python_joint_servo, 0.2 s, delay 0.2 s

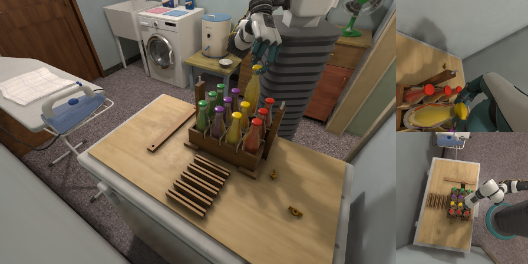R joints 30 28 118 29 -103 -11, 505 -347 1152, 11 -24 -96, 94 33 3, 20, tips 14 28 124, 23 61 126, 6 64 125, -10 43 56, -22 42 50. Torso joints 448. Base. Camera 1053 -530 1425, -71 -1 -70, 2 100 -3
arm.servo_j([0.529, 0.492, 2.055, 0.499, -1.804, -0.191])
arm.gripper.move(0.020)
arm.move_thumb(0.014, 0.028, 0.124)
arm.move_index(0.023, 0.061, 0.126)
arm.move_middle(0.006, 0.064, 0.125)
arm.move_ring(-0.010, 0.043, 0.056)
arm.move_little(-0.022, 0.042, 0.050)
torso.move(0.448)
base.move(0.000, 0.000, 0.000)

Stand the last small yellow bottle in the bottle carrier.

arm.servo_j([0.462, 0.504, 2.093, 0.477, -1.712, -0.181])
arm.gripper.move(0.005)
arm.move_thumb(0.015, 0.046, 0.119)
arm.move_index(0.022, 0.052, 0.123)
arm.move_middle(0.006, 0.057, 0.122)
arm.move_ring(-0.011, 0.042, 0.056)
arm.move_little(-0.021, 0.042, 0.050)
